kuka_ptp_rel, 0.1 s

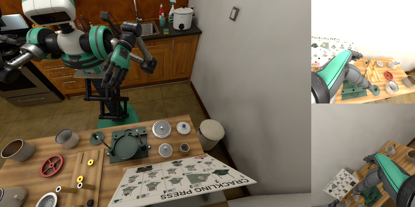R joints 87 9 -37 112 42 -105 130, 447 71 1397, 37 85 -37, 84 -47 -27, 96, tips 15 -12 123, 21 106 124, 4 106 125, -13 107 122, -28 104 102. L joints 8 59 48 123 87 -89 57, 390 361 1269, 32 -67 -67, -92 -39 -5, 96, tips 15 12 123, 21 -106 124, 4 -106 125, -13 -107 122, -28 -104 102. Torso joints 311. Base. Camera 759 621 1566, -62 -10 -78, -10 99 -5

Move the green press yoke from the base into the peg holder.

R: PTP_REL {A1 0.02, A2 0.04, A3 0.08, A4 0.21, A5 0.06, A6 -0.15, A7 0.08}
L: PTP_REL {A1 0.00, A2 -0.06, A3 0.18, A4 0.19, A5 0.04, A6 -0.14, A7 0.10}
SET_base({forward 11.2, left 1.0, turn_left 2.64})
